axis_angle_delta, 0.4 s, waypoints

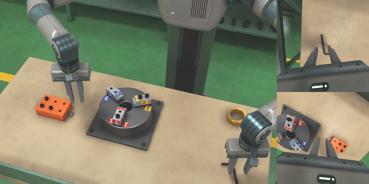R 618 -312 148, 0 1 -100, 32 -95 -1, 25. L 679 316 45, 0 0 -100, 32 -95 0, 44. Base. Camera 1361 171 1137, -63 -20 -75, -30 95 -1

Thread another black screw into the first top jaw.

right position: -0.1 -11.7 -3.2; rotation: -0.03 0.00 1.00 13.5
left position: 0.0 0.0 0.0
base: 0.0 0.0 0.0
